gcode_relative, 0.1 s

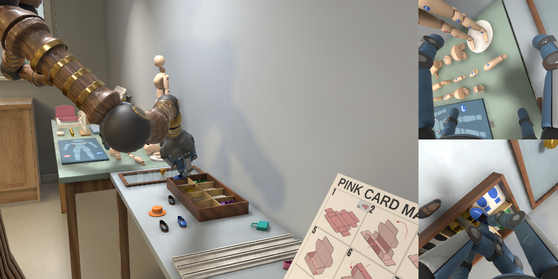R 615 44 83, 26 32 -91, 92 21 33, 0, tips 0 34 114, 11 0 175, 0 -8 139, -11 0 175. L 447 467 180, 52 35 -78, 45 -89 -10, 195, tips 0 110 179, 110 0 179, 0 -110 179, -110 0 179. Base. Camera 278 -1301 500, 30 93 -21, 95 -31 0

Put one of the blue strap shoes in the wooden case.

T1 G91 G1 X2.5 Y10.7 Z-0.9 A1.4 B0.3 C-2.7 S0.0
